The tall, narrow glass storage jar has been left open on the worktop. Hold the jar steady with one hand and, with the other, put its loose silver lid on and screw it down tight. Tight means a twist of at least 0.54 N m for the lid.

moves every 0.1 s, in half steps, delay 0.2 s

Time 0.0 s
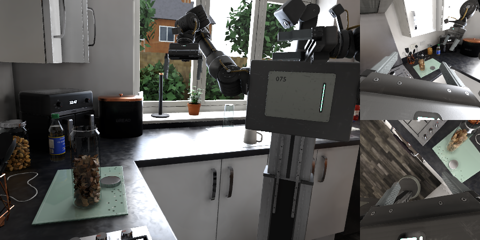C512 R501511490493591458402502519110e513453585 L561486428403507522523535591110e659518375

hold
R496502498
R488504493e478506493
R473510487500504500500e453514480
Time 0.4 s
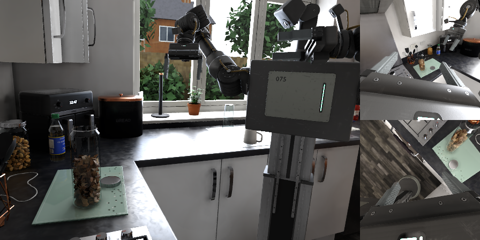C512 R501511490493591458402502519110e513453585 L561486428403507522523535591110e659518375

R457518478502508500500e430520466
R437526469504516498500e428510450
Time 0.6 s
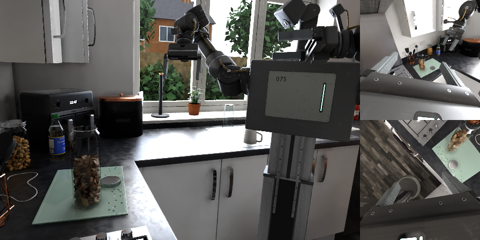C512 R499512490493591458402502520110e511454585 L561486428403507522523535591110e659518375

R422532462506526496500
R414532458506532496500
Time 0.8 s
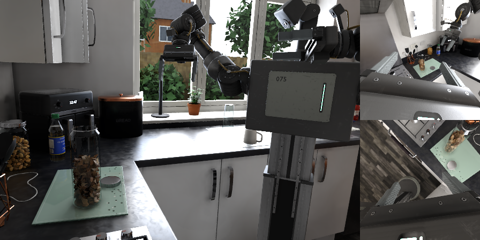C512 R494514487492591459403502523110e505456582 L561486428403507522523535591110e659518375

R414534456506536498500
R412534456504538500500
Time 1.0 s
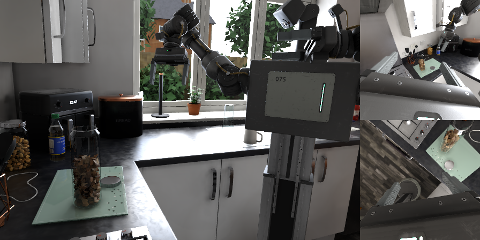C512 R485517483490592462406503533110e498455575 L561486428403507522523535591110e659518375

R410534457504540500500
R408534457504540500500
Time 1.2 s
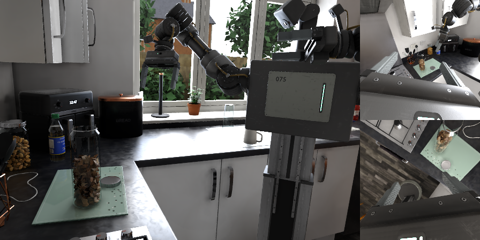C512 R477521479486593466410503544110e494453568 L561486428403507522523535591110e659518375

R406536455502540500500
R408534453502538502500
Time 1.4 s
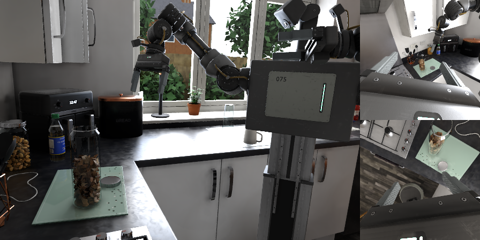C512 R468524474482594470417503556110e490451560 L561486428403507522523535591110e659518375

R410534455502538502500
R410532457500538504500
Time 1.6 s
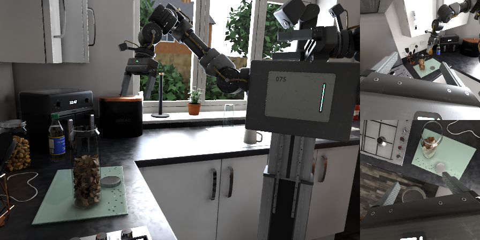C512 R458528470479594473426502567110e487450551 L561486428403507522523535591110e659518375

R412532458500538504500
R418528460500530504500
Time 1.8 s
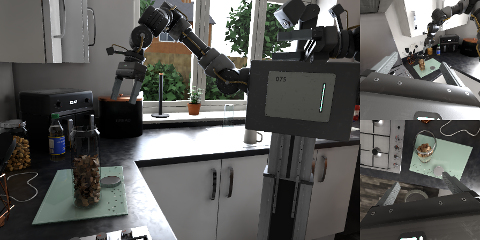C512 R449532465475594478436501576110e484450542 L561486428403507522523535591110e659518375

R432524465500520504500
R449518473498512502500
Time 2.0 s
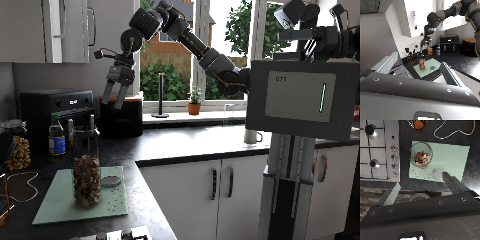C512 R440535461471594481446500584110e481451533 L561486428403507522523535591110e659518375

R469510482
R484502491
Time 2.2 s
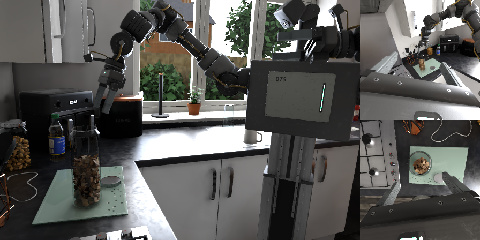C512 R434538458470594483451500587110e479453526 L561486428403507522523535591110e659518375

hold
R500498498500500502500
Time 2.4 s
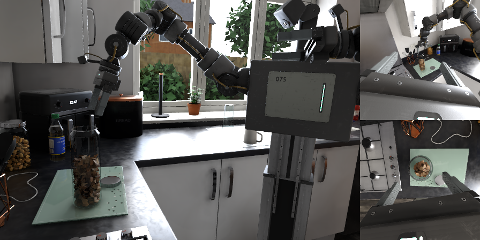C512 R431539457470594483452500588110e478454523 L561486428403507522523535591110e659518375

hold
hold
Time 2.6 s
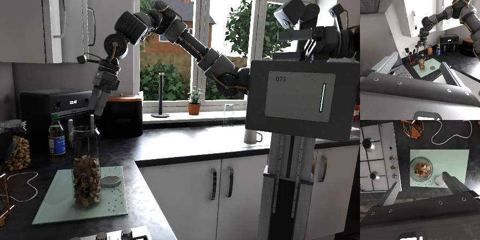C512 R430539456469594483452500588110e478454522 L561486428403507522523535591110e659518375

R498508500
R494520498
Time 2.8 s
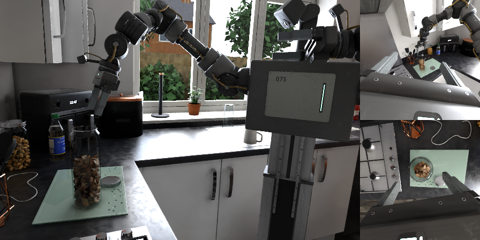C512 R431539456469593483452500588110e478454522 L561486428403507522523535591110e659518375

R486540495
R480554491
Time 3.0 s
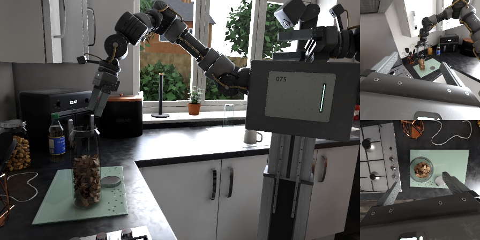C512 R430540456469593483452500588110e478454522 L561486428403507522523535591110e659518375

R475572489
R475578487
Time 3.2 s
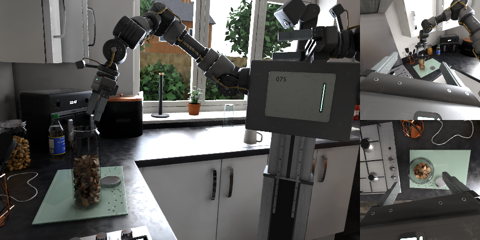C512 R429544456469593483452500588110e476456521 L561486428403507522523535591110e659518375

R477570489
R482554491
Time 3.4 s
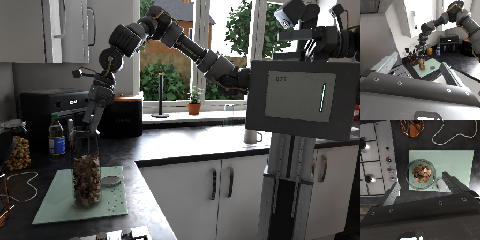C512 R426552454469594483452500588110e474460518 L561486428403507522523535591110e659518375

R488534495
R494522498
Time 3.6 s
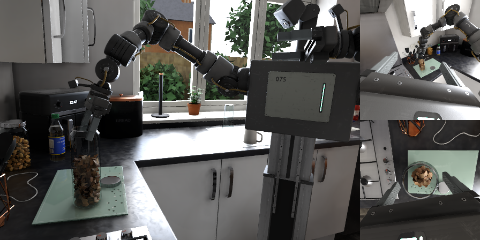C512 R424559453469594483452500588110e471464515 L561486428403507522523535591110e659518375

hold
hold
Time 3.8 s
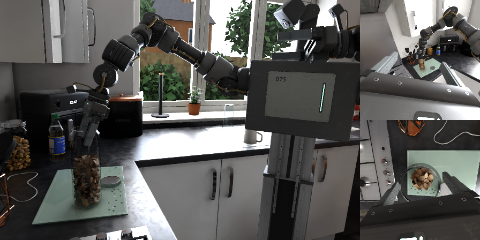C512 R423562453469594483452500588110e470467514 L561486428403507522523535591110e659518375

hold
R500500500
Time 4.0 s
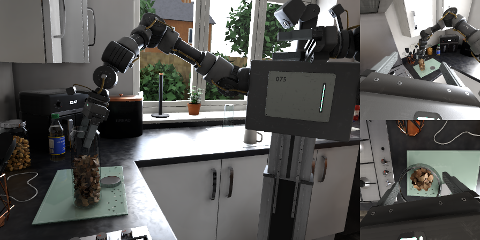C512 R422563452469593483452500588110e469468513 L561486428403507522523535591110e659518375

hold
R500500500500500500460
R502500500500500500460
R502500500500500500460
R500498500500500500460
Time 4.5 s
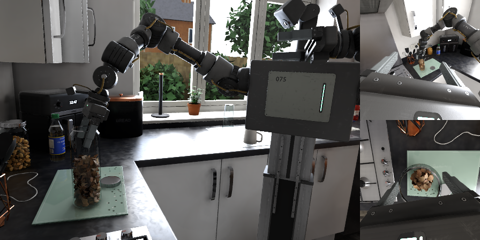C512 R422563452469593483452500588110e469468513 L561486428403507522523535591110e659518375

R500498500500500500490
R500498500500500500490
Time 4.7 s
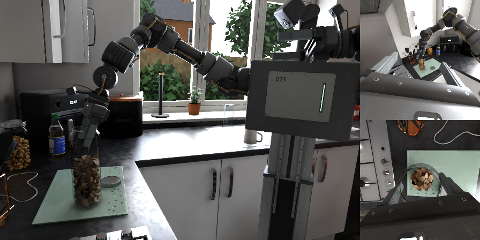C512 R422563453469593483452500588090e469468513 L561486428403507522523535591110e659518375

R500498500500500500490
hold
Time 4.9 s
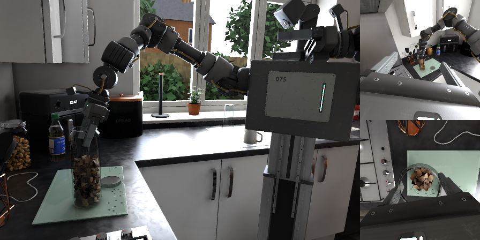C512 R422563452469594483452500588091e469468513 L561486428403507522523535591110e659518375

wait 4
R502498500
hold
R502496500
hold
hold
R502492500 L498508502
R502484500 L490518503
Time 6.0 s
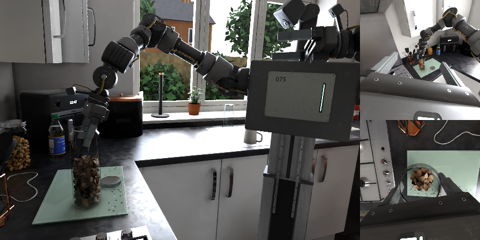C512 R422563452469594483452500588091e469468513 L561486428403507522523535591110e659518375

R508472498 L478538507502500498500
R516462497 L467554510502498498500
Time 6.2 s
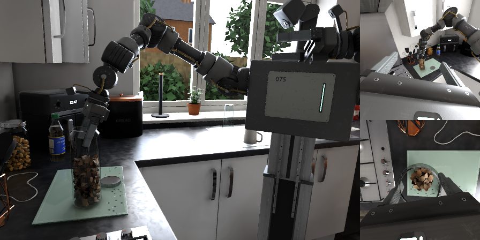C512 R422563453469594483452500588091e469468513 L560487428403507522523535591110e659519375

R534462496500498502500 L457574512506496494500
R552460493500494500500 L449590513508494492500
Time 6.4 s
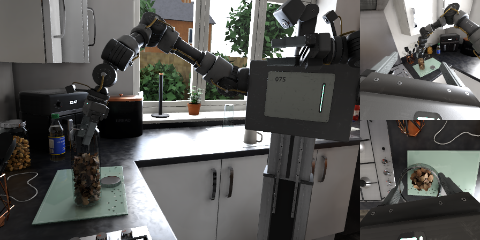C512 R423561452469594483452500588091e470467513 L557491429403508522524534591110e657522375

R571468488500490500500 L443598515510492491500
R579480484498486500500 L443600515513492489500
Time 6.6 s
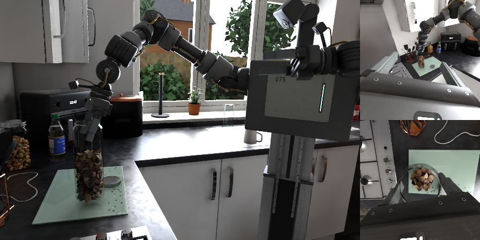C512 R426558452469594483451500587091e471464514 L552499430403509521523532592110e653528377

R587490484498482500500 L441600515513490489500
R589496486500482498500 L441600513513490489500
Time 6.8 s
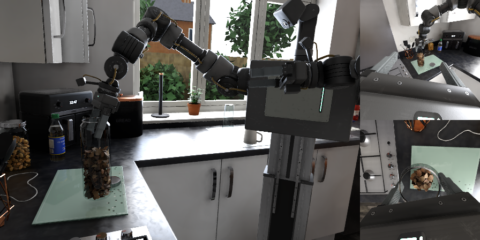C512 R434555450470594482448499585091e473461515 L545510431402512519521527594110e648536380

R591496485502482498500 L441602515513490489500
R589496484500482500500 L443600515512490491500
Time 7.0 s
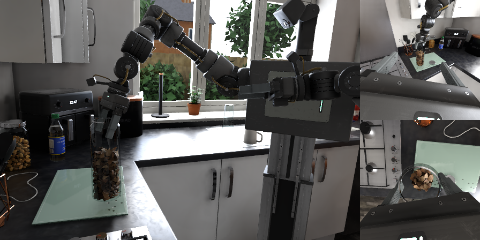C512 R442555449471593479442500582091e474460516 L539520433402515516519522596110e643545384

R591496483500482500500e502498492 L441600513510490491500
R589496484500482500500e499504490 L441600513510490491500
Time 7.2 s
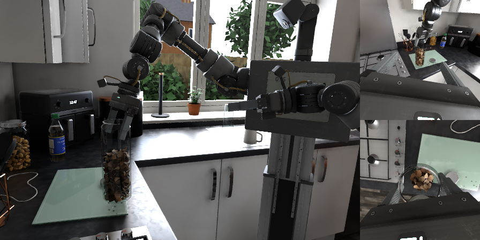C512 R451555447473594478437500578091e476458515 L533530434403518514517517597110e639554389

R589498486500482498500e501502484 L441600515512490491500
R587498486498482500500e501504482 L441600515512490491500
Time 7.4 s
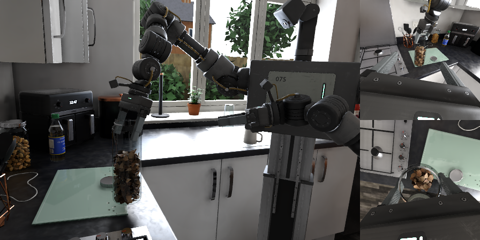C512 R460556445474594477433500574091e476457514 L526541435403521511514513598110e636563396

R581496486500484500500e505500476 L441598515512490491500
R571494488500486500500e505502476 L443594513510490493500
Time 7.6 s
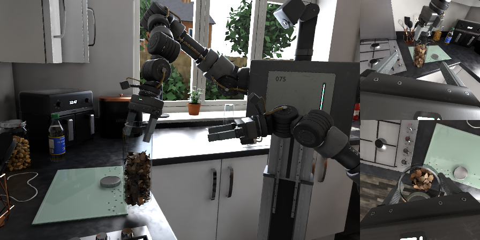C512 R469556443476594475428500569091e476457513 L520551437403524509511508599110e634571404

R559494489500490500500e501504478 L451582512506492494500
R546496492 L459566510504494498500
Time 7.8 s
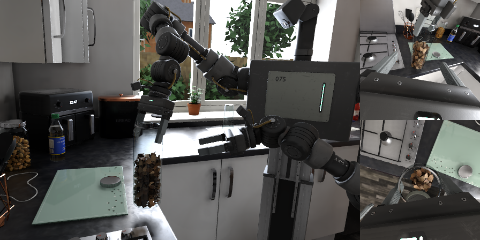C512 R476556442477594474424500565091e476458510 L514562439404528507508503600110e632577411

R532496498 L472544505
R520494499e500504492 L484528503
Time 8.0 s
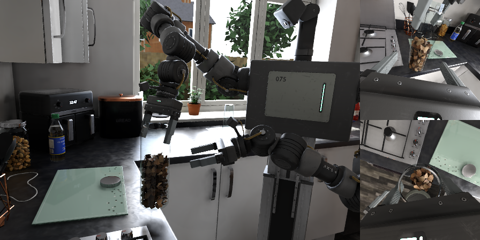C512 R482556441477593473422500563091e476458508 L509570440405529505506501600110e630581416

Re496508498 L496512502500500500500
hold
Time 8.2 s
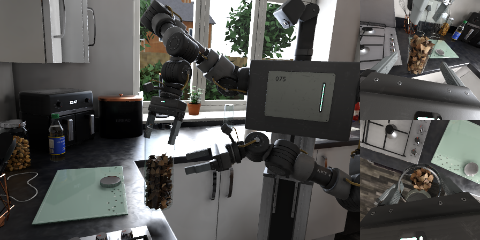C512 R485557440478594473422500563091e477458506 L506574440404529505505500600110e629583419

hold
R504494502
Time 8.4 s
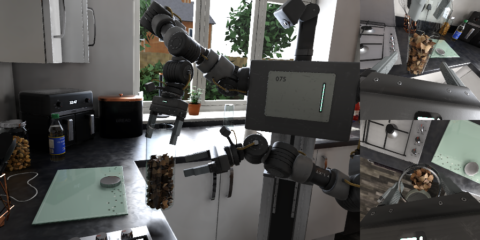C512 R485556440478594473422500563091e476459505 L505575440404529505505500600110e629583420

R504494502
hold
hold
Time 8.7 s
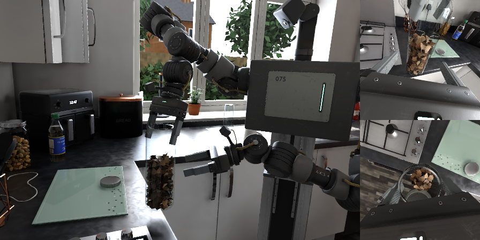C512 R485556440478594473422500563091e476459505 L505575440404529505505500600110e629583420

L504496500
R504494502
hold
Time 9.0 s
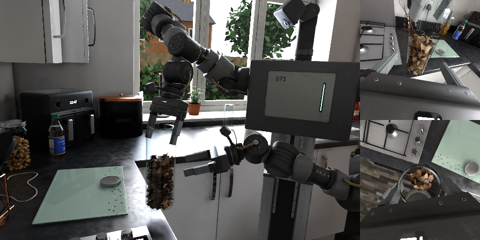C512 R485556440478594473422500563091e476459505 L505575440404529505505500600110e629583420

hold
hold
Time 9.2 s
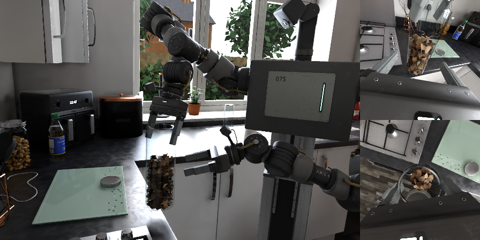C512 R485557440478594473422500563091e476459505 L505575440404529505505500600110e629583420

Le501492488
Le500476468
Le498462452
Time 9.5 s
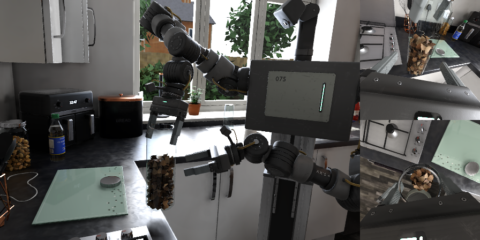C512 R485557440478594473422500563091e476459505 L505575440404529505505500600110e629583420

Le497454448
L500500502e494456456
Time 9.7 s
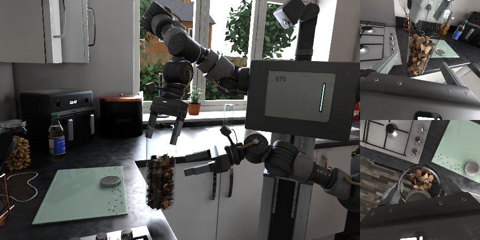C512 R485557440478594473422500563091e476459505 L505575440404529505505500600110e629581417

L492502502e489472477
L480504503
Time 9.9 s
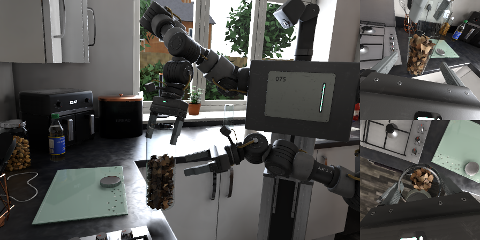C512 R485557440478594473422500563091e476459505 L505575440404529505505500600110e629576412

L462510506e468484508
L446514505e455478516
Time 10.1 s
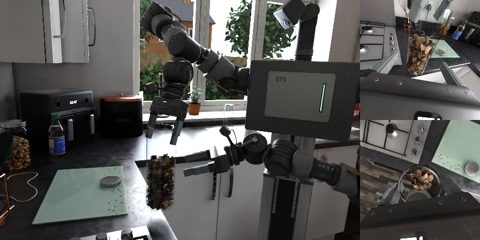C512 R485557440478594473422500563091e476459505 L505575440404529505505500600110e628573409

L430518504
L426522504
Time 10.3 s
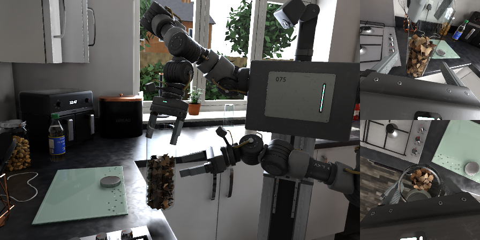C512 R486556440478594473422500563091e476459505 L501576441404529505505500600110e625572410

L436518503
L452512504
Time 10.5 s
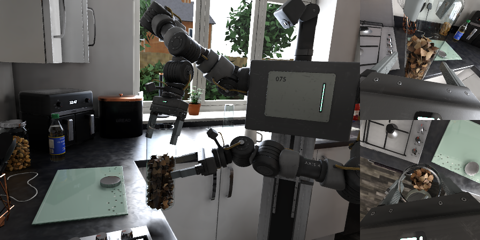C512 R485556440478594473422500563091e476459505 L494578441404529505505500600110e619569412

L470506502
L484502503
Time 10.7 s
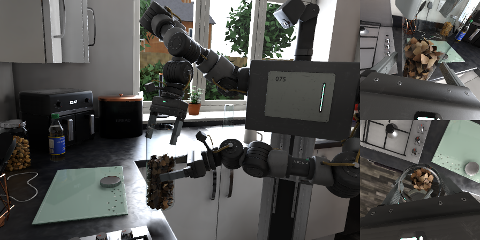C512 R485557440478594473422500563091e476459505 L487580441404529505505500600110e614568416

L494500502
hold
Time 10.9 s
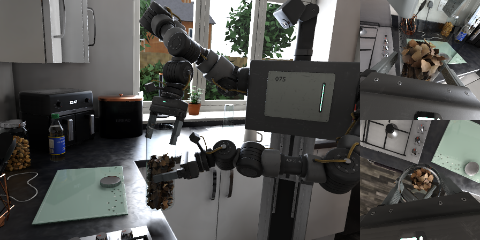C512 R485557440478594473422500563091e476459505 L483581441404529505505500600110e610566418

hold
L502500500500500500460
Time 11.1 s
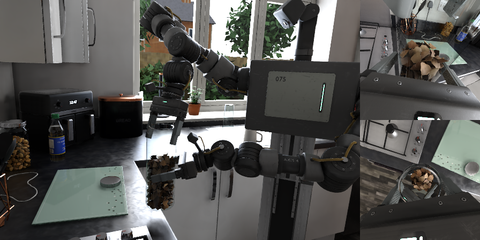C512 R485557440478594473422500563091e476459505 L482581442404529505505500600110e609566419

L502500500500500500460
L504498500500500500460
L504498502500500500460
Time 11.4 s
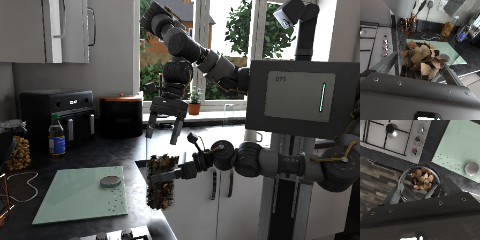C512 R485557440478594473422500563091e476459505 L482582442404529505505500600110e609566419

L502498500500500500460
L502498500500500500490
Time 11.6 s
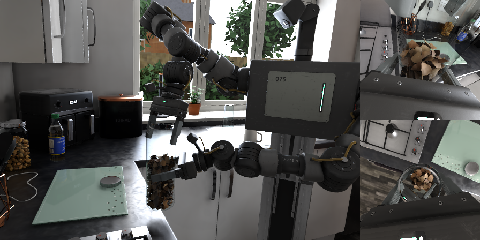C512 R485557440478594473422500563091e476459505 L482582442404529505505500600092e609566419

L502498500500500500490
L502498500500500500490
